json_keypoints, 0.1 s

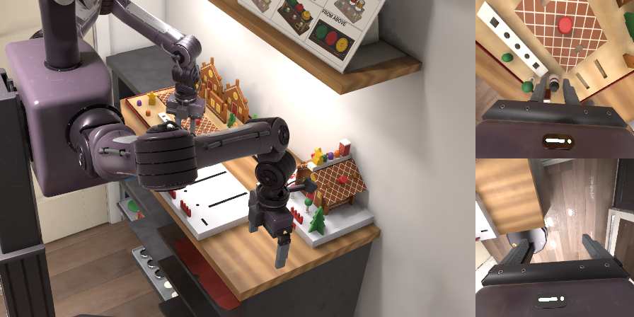R 363 -400 192, 0 0 -100, 0 -100 0, 110. L 455 258 48, 0 0 -100, 76 -65 0, 32. Base. Camera -205 -1249 1169, 40 70 -59, 89 -45 6
{"right": {"points": [363.2, -399.9, 311.6, 362.9, -334.8, 191.7, 362.9, -464.8, 191.6]}, "left": {"points": [454.9, 257.8, 167.6, 475.2, 240.9, 47.6, 435.3, 274.9, 47.5]}, "base": [0.0, 0.0, 0.000]}

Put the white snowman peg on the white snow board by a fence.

{"right": {"points": [363.2, -399.9, 311.6, 363.0, -334.8, 191.7, 363.0, -464.8, 191.6]}, "left": {"points": [453.9, 257.7, 167.8, 462.8, 251.5, 47.8, 447.3, 264.7, 47.7]}, "base": [0.1, 0.0, 0.000]}
